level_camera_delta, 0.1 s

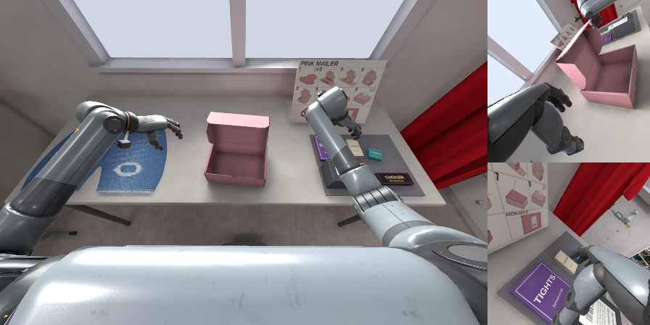R 405 545 483, 3 100 0, 100 -3 7, 96, tips 16 -26 115, 30 117 117, 6 119 117, -19 119 113. L -283 483 394, 6 100 6, -72 8 -69, 64, tips 17 -7 124, 27 -87 125, 6 -87 125, -16 -87 121. Base. Camera 667, 0 85 52, 100 0 0

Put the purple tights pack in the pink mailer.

R514531511501509500500t500497499i501503498m500502499r499502499 L500500500500500500501t500500500i500500500m500500500r500500500 B500500500
